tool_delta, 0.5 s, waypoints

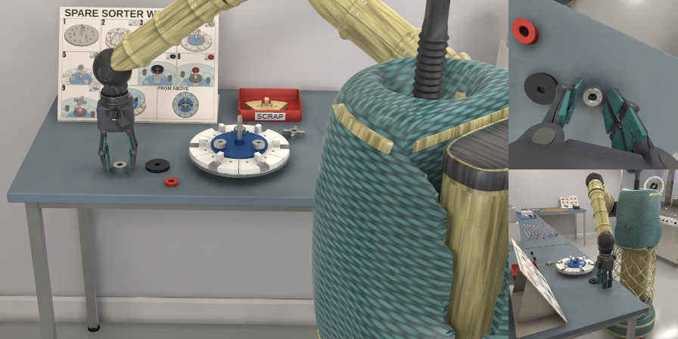R -299 927 1756, 1 100 0, -100 0 -8, 47. Base. Camera 958, 1 47 88, 100 -2 0

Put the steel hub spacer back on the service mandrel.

R500500509500500500460 B500500500
